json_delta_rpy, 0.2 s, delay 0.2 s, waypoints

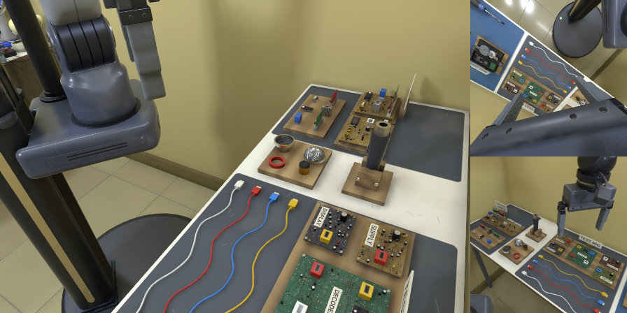R 150 -395 384, 0 0 -100, -2 100 0, 107. Base. Camera 131 -755 515, 25 75 -61, 93 -35 -6

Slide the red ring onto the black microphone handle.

{"arm": {"position": {"x": 50.2, "y": 33.7, "z": -38.8}, "rotation": {"roll": 0.0, "pitch": 0.0, "yaw": 9.4}, "grip": 0.52}, "base": {"forward": 0.1, "left": 0.0, "turn_left": 0.0}}
